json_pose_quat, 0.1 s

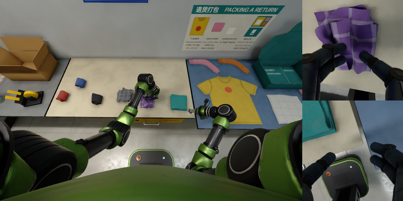R 402 -311 890, 28 0 -96, -26 -96 -8, 55, tips 0 -36 145, 12 36 147, -12 36 147. L 545 9 848, 2 20 -98, -9 -98 -20, 20, tips 0 19 146, 12 -18 146, -12 -18 147. Base. Head 0 62. Camera 97 -1 1665, 47 0 -88, 0 -100 0
{"right": {"position": [0.402, -0.311, 0.890], "rotation": [0.020, -0.981, 0.133, -0.138], "gripper": 0.055, "thumb": [0.000, -0.036, 0.145], "index": [0.012, 0.036, 0.147], "middle": [-0.012, 0.036, 0.147]}, "left": {"position": [0.545, 0.009, 0.848], "rotation": [0.101, -0.994, 0.048, -0.004], "gripper": 0.020, "thumb": [0.000, 0.019, 0.146], "index": [0.012, -0.018, 0.146], "middle": [-0.012, -0.018, 0.147]}, "base": [0.000, 0.000, 0.000], "head": [0.000, 1.084]}

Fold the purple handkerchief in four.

{"left": {"position": [0.545, 0.008, 0.838], "rotation": [0.075, -0.996, 0.047, -0.005], "thumb": [0.000, 0.019, 0.145], "index": [0.012, -0.018, 0.147], "middle": [-0.012, -0.018, 0.146]}, "head": [0.003, 1.083]}
